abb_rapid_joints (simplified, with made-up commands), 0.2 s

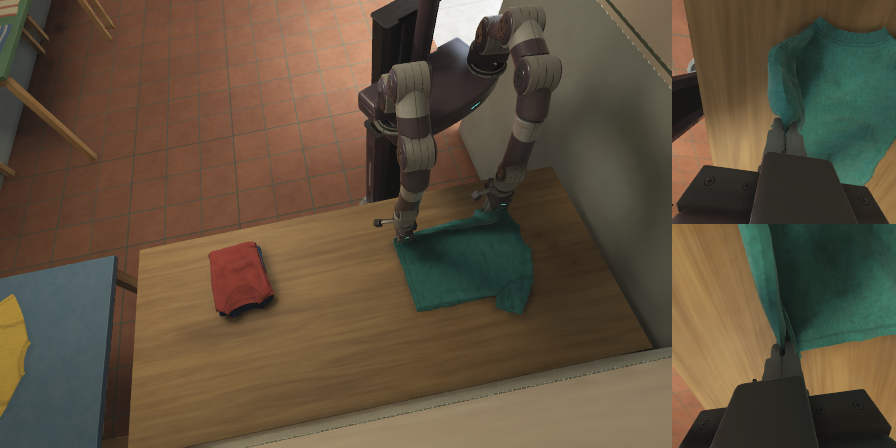R joints 28 40 73 71 -1 -4 -93, 282 -305 842, 0 0 -100, 92 -40 0, 5. L joints -31 47 36 80 0 17 95, 396 -16 932, 0 0 -100, 89 -45 0, 6. Torso joints 887. Base. Camera 641 -725 2073, -40 19 -90, 56 83 -7
T_ROB_R: MoveAbsJ [27.5,39.6,73.5,71.0,-0.8,-4.0,-93.2], v10, fine, tool0;
T_ROB_R: g_MoveTo 4.6;
T_ROB_L: MoveAbsJ [-31.4,47.0,35.6,80.0,-0.4,17.3,94.9], v10, fine, tool0;
T_ROB_L: g_MoveTo 5.8;
Set_torso [886.7];
Set_base [0.0,0.0,0.0];

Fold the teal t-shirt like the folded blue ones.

T_ROB_R: MoveAbsJ [27.5,40.4,71.7,72.0,-0.8,-4.1,-93.1], v40, fine, tool0;
T_ROB_R: g_MoveTo 6.6;
T_ROB_L: MoveAbsJ [-30.9,49.9,33.3,76.2,0.1,20.4,100.4], v150, fine, tool0;
T_ROB_L: g_MoveTo 7.3;
Set_base [0.1,-0.1,0.0];
